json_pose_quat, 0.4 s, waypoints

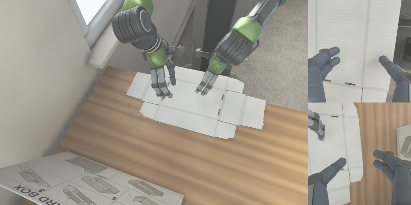R 496 -57 150, 30 37 -88, 95 1 32, 55, tips 0 -36 145, 12 36 146, -12 36 146. L 358 30 37, 15 -31 -94, -99 0 -16, 80, tips 0 49 146, 12 -48 147, -12 -48 147. Base. Camera 871 96 704, -47 -27 -84, -36 93 -10
{"right": {"position": [0.496, -0.057, 0.150], "rotation": [0.019, -0.661, -0.709, -0.247], "gripper": 0.055, "thumb": [0.000, -0.036, 0.145], "index": [0.012, 0.036, 0.146], "middle": [-0.012, 0.036, 0.146]}, "left": {"position": [0.358, 0.030, 0.037], "rotation": [0.055, 0.689, -0.703, 0.165], "gripper": 0.080, "thumb": [0.000, 0.049, 0.146], "index": [0.012, -0.048, 0.147], "middle": [-0.012, -0.048, 0.147]}, "base": [0.000, 0.000, 0.000]}

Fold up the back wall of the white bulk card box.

{"right": {"position": [0.495, -0.053, 0.149], "rotation": [0.024, -0.662, -0.708, -0.243], "thumb": [0.000, -0.037, 0.145], "index": [0.012, 0.037, 0.147], "middle": [-0.012, 0.037, 0.147]}, "left": {"position": [0.360, 0.031, 0.022], "rotation": [0.070, 0.696, -0.699, 0.147], "gripper": 0.081, "thumb": [0.000, 0.050, 0.146]}}
